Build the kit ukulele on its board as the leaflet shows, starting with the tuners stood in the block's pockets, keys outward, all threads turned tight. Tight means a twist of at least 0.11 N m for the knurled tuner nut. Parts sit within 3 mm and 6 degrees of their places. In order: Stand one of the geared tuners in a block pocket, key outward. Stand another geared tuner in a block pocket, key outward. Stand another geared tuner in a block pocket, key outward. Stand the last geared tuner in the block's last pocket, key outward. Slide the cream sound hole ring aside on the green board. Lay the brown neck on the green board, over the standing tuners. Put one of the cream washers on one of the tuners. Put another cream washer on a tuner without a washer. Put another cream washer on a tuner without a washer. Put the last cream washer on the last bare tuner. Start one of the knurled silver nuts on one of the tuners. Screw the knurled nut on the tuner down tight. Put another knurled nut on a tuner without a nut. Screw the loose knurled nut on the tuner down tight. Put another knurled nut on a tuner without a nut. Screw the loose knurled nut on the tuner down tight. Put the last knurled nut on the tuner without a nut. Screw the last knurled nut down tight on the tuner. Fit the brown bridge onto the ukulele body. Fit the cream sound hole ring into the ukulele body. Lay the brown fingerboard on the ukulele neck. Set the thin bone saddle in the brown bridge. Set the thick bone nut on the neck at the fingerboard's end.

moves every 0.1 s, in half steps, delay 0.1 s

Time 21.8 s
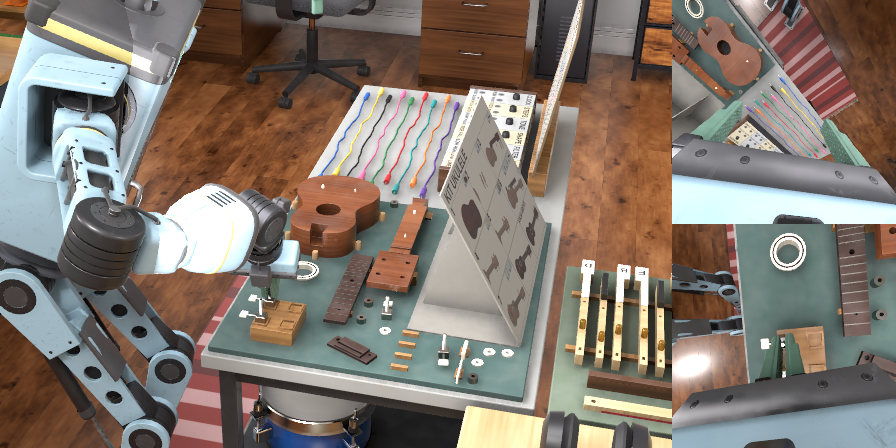C530 R474753637505591542599501486014e424680557 L488668768500600500461500592110e452644828

hold
hold
hold
R500472500500500500505
R506446499500506500500
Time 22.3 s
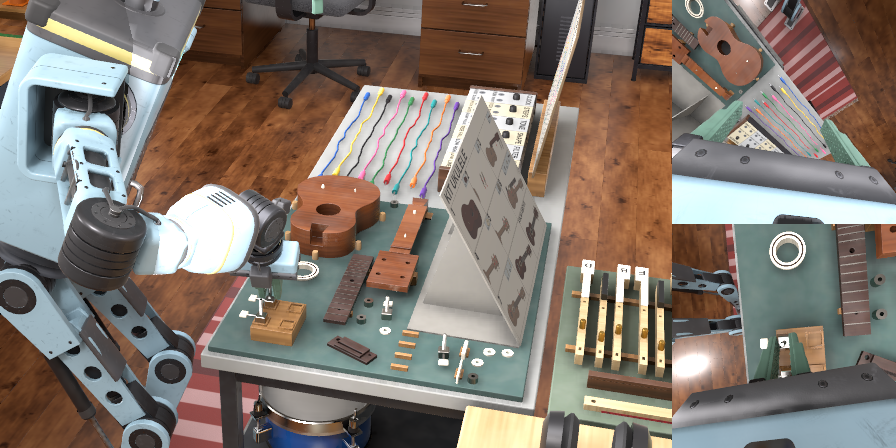C530 R474752637505591542599501486016e424680557 L488668768500600500461500592110e452644828

R534434488500532500500
R566440476501558503500e502482501
R597464465501574503500e523486505
R616488456500580500500e540490509
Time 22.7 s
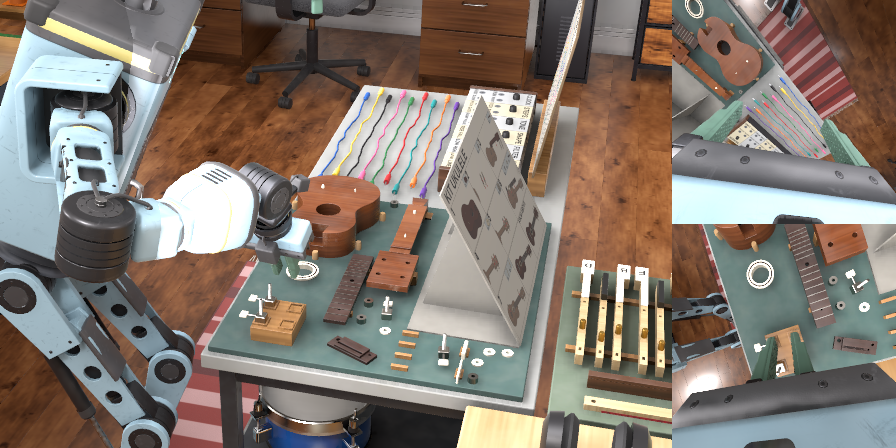C530 R484739633517591538591501458020e422677556 L488667768500600500461500592110e452644828

R623502453500580500500
R623498453500580500500
R621500452500580500500
R620500451498580499500
